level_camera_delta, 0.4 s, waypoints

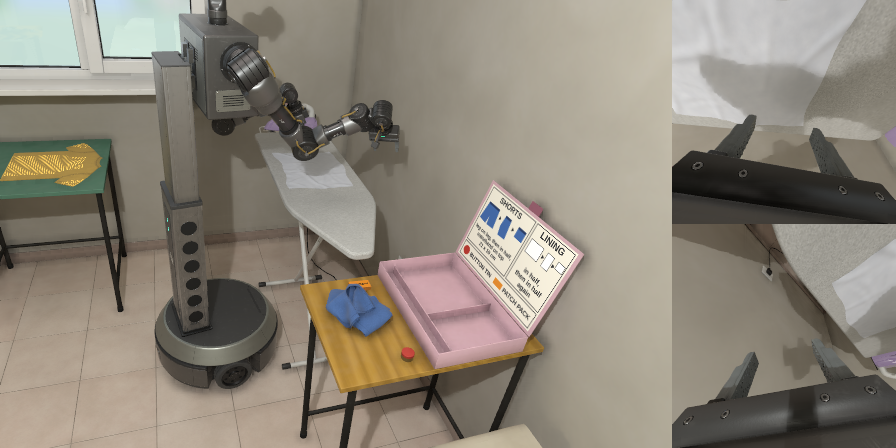R 266 743 1785, 23 83 51, -96 12 24, 75. L -63 839 2101, 39 91 16, -22 -7 97, 75. Base. Camera 1049, 5 53 85, 100 -9 0

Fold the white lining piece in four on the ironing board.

R457560531478491495488 L539527530507524505491 B500500500
